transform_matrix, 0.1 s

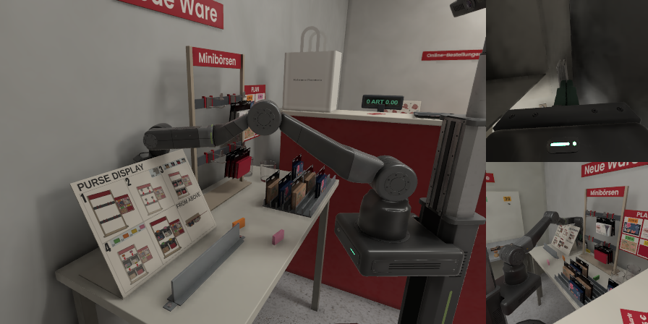R 845 -156 116, 21 -3 -98, 86 -47 20, 1. Base. Camera 534 813 524, -2 -96 -29, -100 2 1
matrix: 0.469 0.858 0.209 0.845 0.881 -0.473 -0.034 -0.156 0.070 0.200 -0.977 0.116; gripper: 0.001
base: 0.000 0.000 0.000

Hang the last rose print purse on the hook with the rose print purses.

matrix: 0.469 0.860 0.200 0.840 0.882 -0.467 -0.059 -0.166 0.043 0.204 -0.978 0.115; gripper: 0.000
